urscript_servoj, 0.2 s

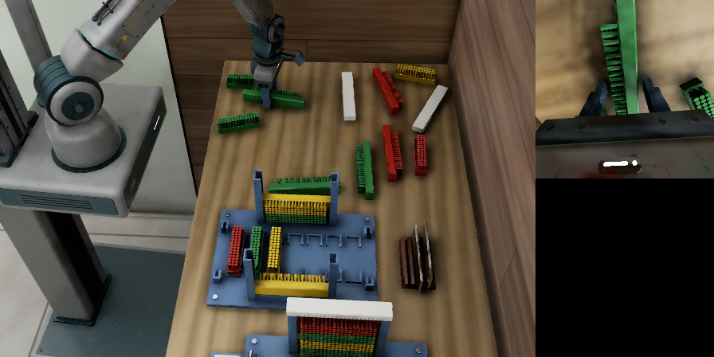R joints -39 50 9 104 -16 28 66, 408 363 818, 0 -1 -100, -12 -99 1, 52. Torso joints 565. Base. Camera 636 -889 1928, -13 65 -75, 99 15 -4
servoj([-0.6794, 0.8709, 0.1653, 1.8127, -0.2765, 0.4882, 1.1524])
rq_move(135)
set_torso([0.565])
set_base([0.000, 0.000, 0.0000])

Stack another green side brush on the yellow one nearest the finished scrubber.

servoj([-0.6780, 0.8709, 0.1661, 1.8149, -0.2763, 0.4818, 1.1518])
